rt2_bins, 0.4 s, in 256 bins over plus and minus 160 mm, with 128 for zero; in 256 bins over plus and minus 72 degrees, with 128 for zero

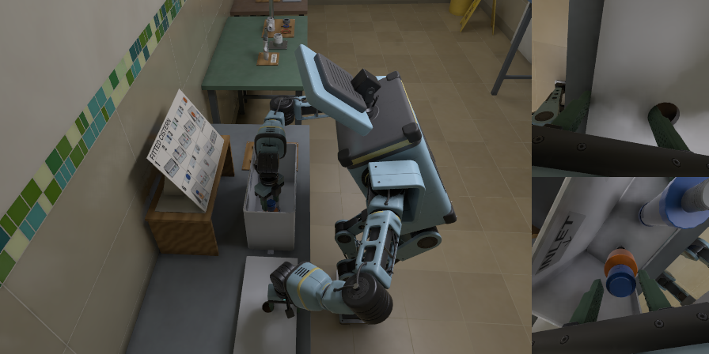R 438 89 199, 0 0 -100, -64 -77 0, 52. L 369 422 29, 0 -1 -100, 100 -1 0, 81. Base. Camera 338 1028 1264, 8 -71 -70, -100 -8 -4

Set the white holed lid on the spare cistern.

0 131 88 174 127 128 130 119 128 128 128 128 128 128 97 128 128 128
